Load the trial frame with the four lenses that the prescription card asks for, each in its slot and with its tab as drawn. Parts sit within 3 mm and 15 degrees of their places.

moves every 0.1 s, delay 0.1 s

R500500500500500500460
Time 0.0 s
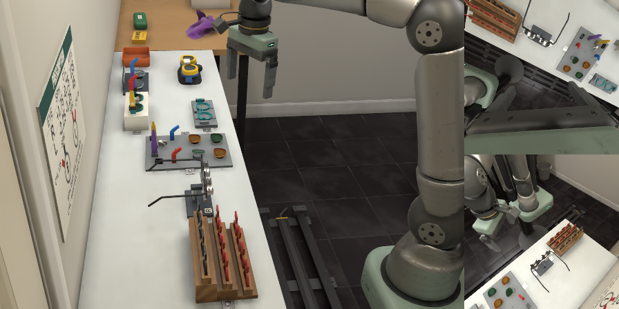C533 R515620513498600500435499576110e590564461

R499503496500500501460
R499507489499500502460
R498512479498501505462
R496518471496502511500
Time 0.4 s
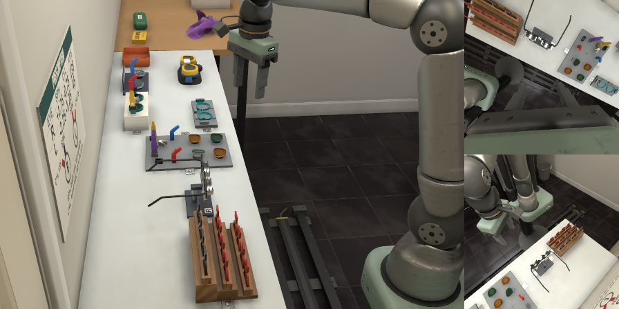C533 R515622510495600499435498576048e591564460

R496521466494502515500
R496521465493503516500
R495522464492504516500
R495523463491505516500
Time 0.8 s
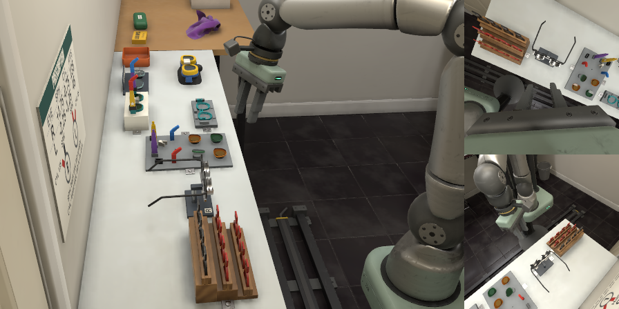C533 R513631495474596490440491579034e602562453

R496524462491506515500
R495524461491508514500
R494525460491510513500
R494526460491511512500
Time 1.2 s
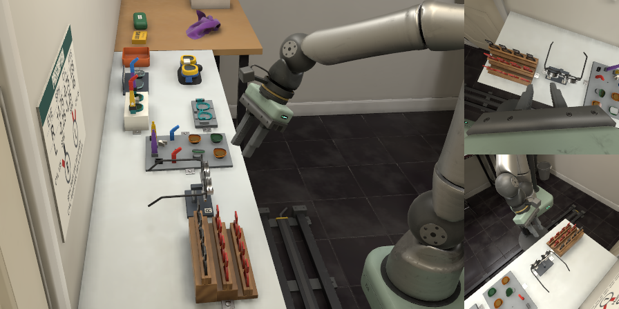C533 R510643476449584482453491588034e613561445

R494527460491513510500
R494526461492514508500
R493525465493514507500
R494522471495513506500
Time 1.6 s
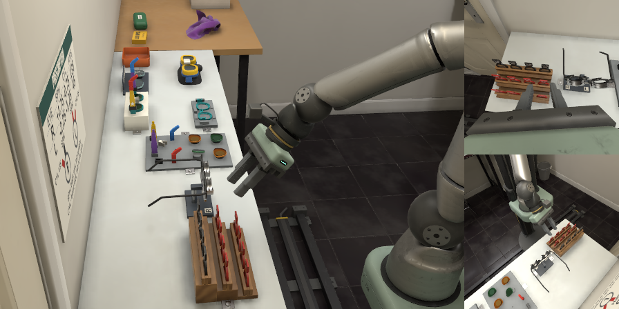C533 R507655459435574484473497596034e617561444

R494520475496512504500
R495517482497508502500
R495513489498504501500
R497506495
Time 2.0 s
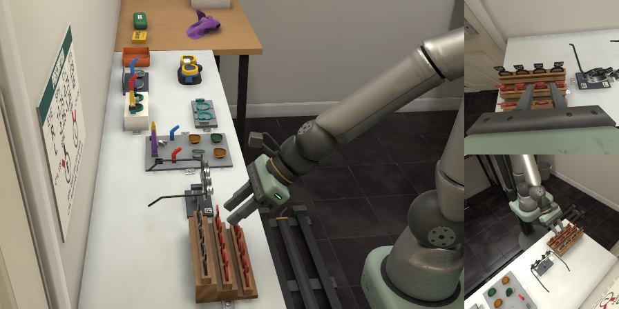C533 R505662451431571489485500599034e614561446

hold
hold
hold
R496504499
R493509499
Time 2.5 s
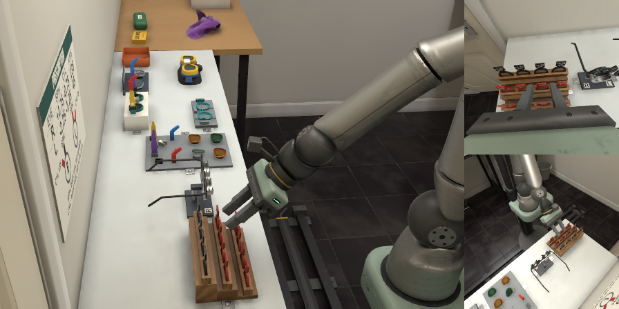C533 R505663450430571489485500599034e612561446

R492510499
R494507499500500501494
R496504500
R498502500
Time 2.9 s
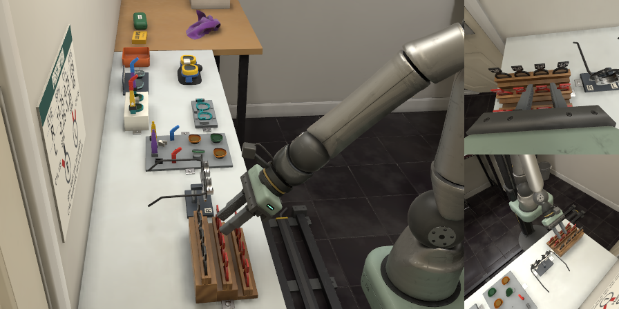C533 R502667450430571489485500599029e606561447

hold
hold
R500500500500500500490
hold
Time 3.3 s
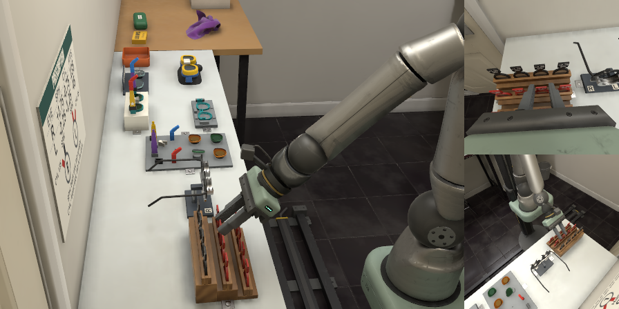C533 R501667450430570489485500599028e605561448

hold
hold
R500492500500500500490
R500483500500500500490
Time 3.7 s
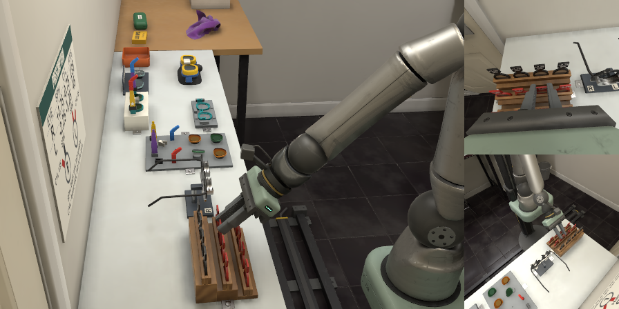C533 R501667450430570489485500599021e605561448

R500477502500500500490
R500475505
R501473506
R501470515
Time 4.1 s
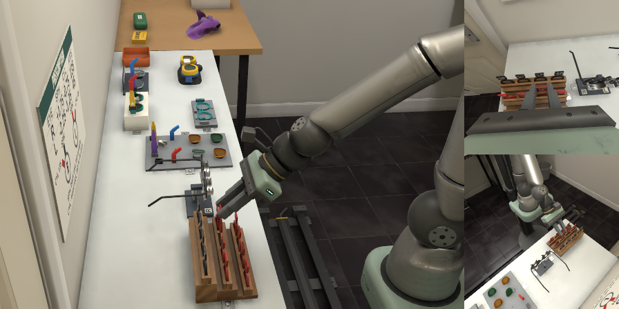C533 R501656451430570489485500599021e613561446

R501468529
R501471540
R499478546
R495487549
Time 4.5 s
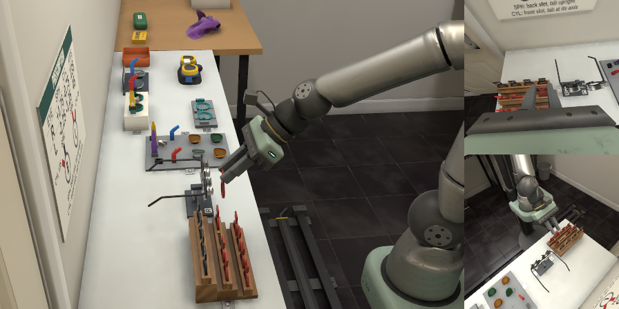C533 R502643465430570489485500599021e619562443

R492495550
R489502550
R486510549
R484517543
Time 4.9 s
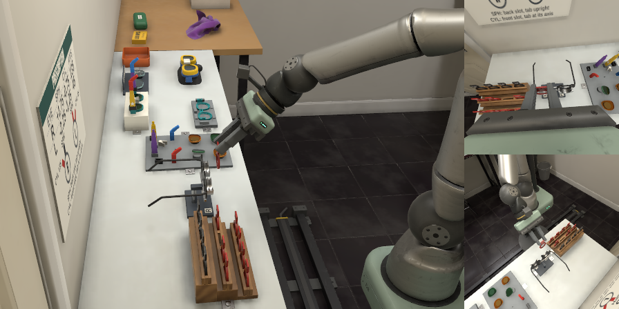C533 R498642487430571489485501599021e610561449

R484522538
R487521526
R491516514
R495509506501501500500
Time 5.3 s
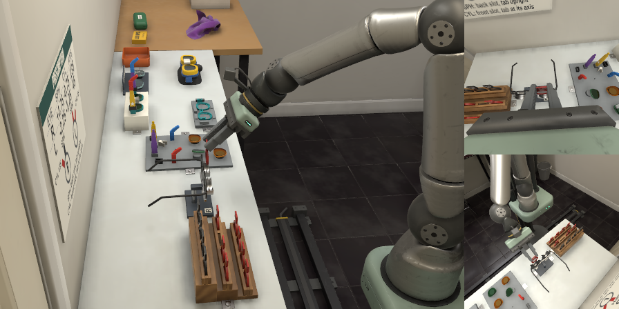C533 R491651501430570489485500599021e592563459

hold
hold
hold
R499502499
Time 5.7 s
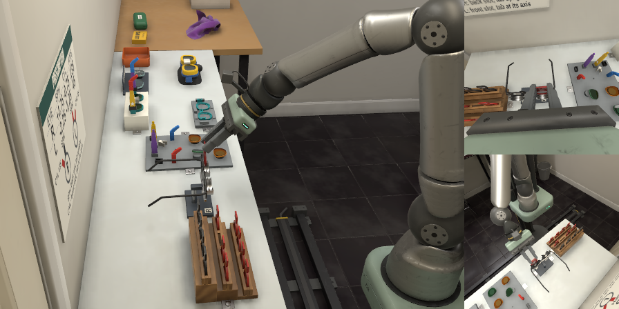C533 R491652502430571490486500599021e592564459

R498504499501500500500
R499507500
R500508500
R500509500
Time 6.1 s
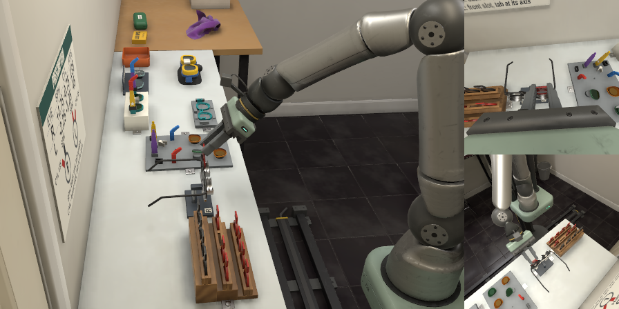C533 R490655501430571491486499599021e591564459

R500510500
R500508500
R500505500e499501505
R500503500
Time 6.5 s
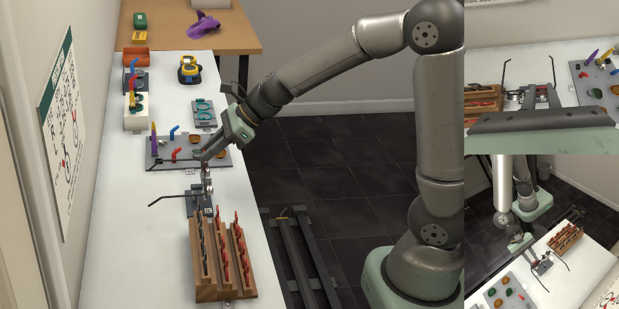C533 R490658501430571491486499599021e589564460

hold
hold
hold
R500500500500500500510
R500500500500500500507
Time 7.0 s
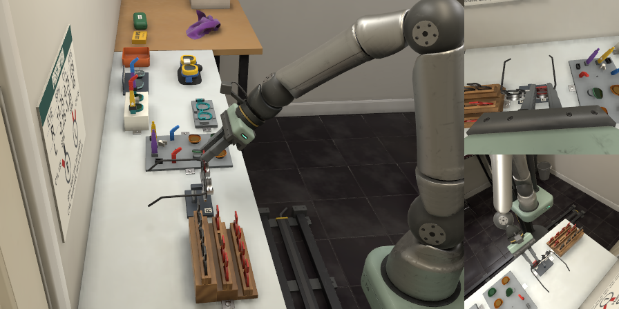C533 R490659501430571491486499599021e589564461

hold
hold
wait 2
R506494500
R513489499
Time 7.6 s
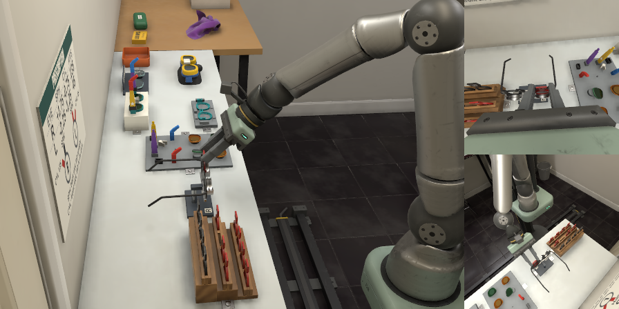C533 R490659501430571491486499599028e589564461

R520490489500500499500
R525495477500500497506
R527501464500500496500
R527508457500500496500
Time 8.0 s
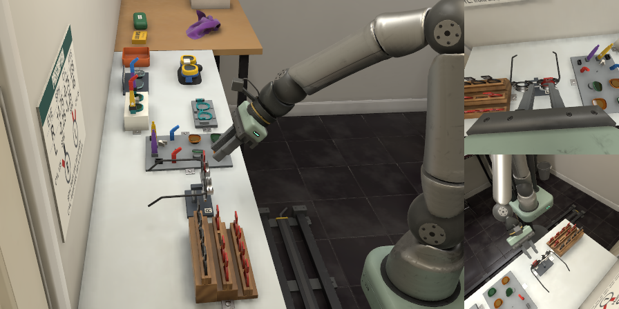C533 R500655495432572491486499599034e602562453

R525513454500499496500
R523516454500499496500
R519518455500500495500
R516519460500500496500
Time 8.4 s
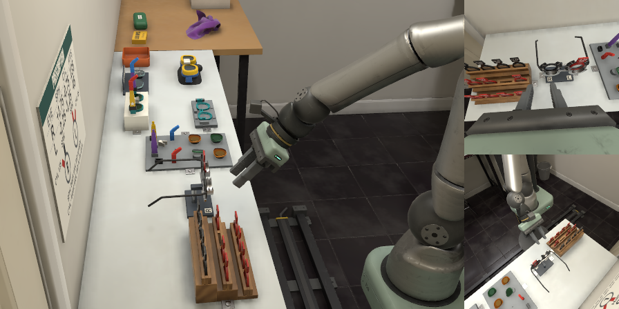C533 R509660477435576491485500599034e611561447

R509517472500500497500
R503514484
R500508493
hold
